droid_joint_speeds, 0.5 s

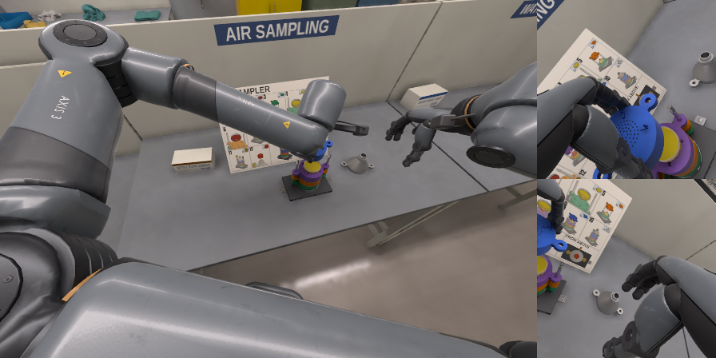R joints 38 103 -30 140 75 -58 52, 503 -244 274, 1 0 -100, 98 18 1, 70, tips 17 3 123, 28 90 124, 6 90 125, -13 40 67. L joints 96 47 -91 120 56 -75 100, 534 -38 212, 1 1 -100, -100 4 -1, 81, tips 17 3 125, 28 -95 127, 6 -93 125, -14 -42 56. Torso joints 727. Base. Camera 122 14 592, 57 12 -81, 20 -98 0

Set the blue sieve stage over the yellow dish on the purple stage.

[0.00, 0.01, 0.00, 0.00, 0.01, 0.01, 0.00, 0.27, 0.000, 0.000, 0.000, 0.000, 0.000, 0.000, 0.000, 0.000, 0.000, 0.000, 0.000, 0.000, -0.06, -0.14, -0.08, -0.10, -0.12, 0.06, 0.02, 0.31, 0.000, 0.000, 0.000, 0.000, 0.000, 0.000, 0.000, 0.000, 0.000, 0.000, 0.000, 0.000, -0.001, 0.000, 0.000, 0.000]
